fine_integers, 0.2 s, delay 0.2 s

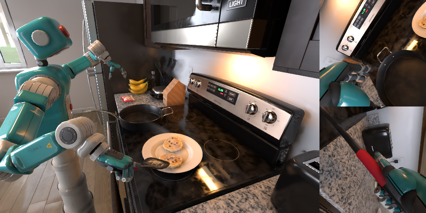R 262 -478 181, 5 -43 -90, 97 -18 14, 0, tips 44 64 51, 13 27 44, 3 25 41, -8 24 38, -17 25 35. L 307 89 299, 0 0 -100, -100 0 0, 63, tips 10 8 81, 14 -69 82, 3 -70 83, -8 -70 80, -19 -69 68. Camera 251 -741 486, 30 87 -40, 94 -33 0
26227,-47803,18101,21362,17146,-3376,0,4364,6384,5081,1312,2691,4380,296,2514,4148,-774,2435,3787,-1667,2454,3487,30734,8925,29935,22227,-22189,-34,6340,992,758,8134,1394,-6942,8211,264,-6973,8270,-830,-7025,8021,-1857,-6864,6761

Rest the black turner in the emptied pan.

29167,-38476,17381,20354,18576,-1991,0,4229,6347,5216,1323,3006,3809,288,2568,3978,-748,2505,3657,-1693,2467,3422,30738,8982,29929,22221,-22180,-33,6340,992,758,8135,1394,-6942,8211,264,-6973,8271,-830,-7025,8021,-1857,-6864,6761
